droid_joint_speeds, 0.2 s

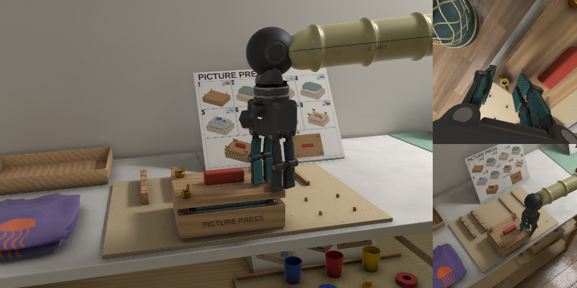R joints 94 28 86 107 93 87 -28, 674 31 109, -1 -1 -100, 96 29 -1, 45. Torso joints 568. Base. Camera -13 318 376, 93 -25 -26, -26 -96 -4

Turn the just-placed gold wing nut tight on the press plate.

[0.00, 0.00, 0.00, -0.01, 0.01, 0.00, -0.02, 0.90, 0.000, 0.000, 0.000, 0.00]
